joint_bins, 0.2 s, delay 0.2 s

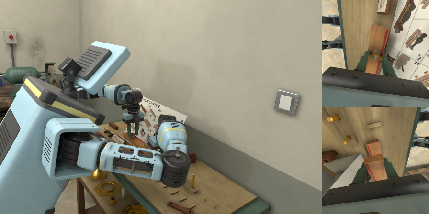R joints 110 47 -76 110 93 -83 -27, 489 -155 891, 1 31 -95, -100 2 0, 44. L joints 126 25 -89 100 96 -91 -20, 493 73 919, -1 -3 -100, 100 -8 -1, 35. Torso joints 352. Base. Camera -177 -1003 1487, 59 75 -30, 79 -60 7

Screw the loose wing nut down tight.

128 128 128 128 128 128 128 78 128 128 129 128 128 129 127 46 128 128 128 128
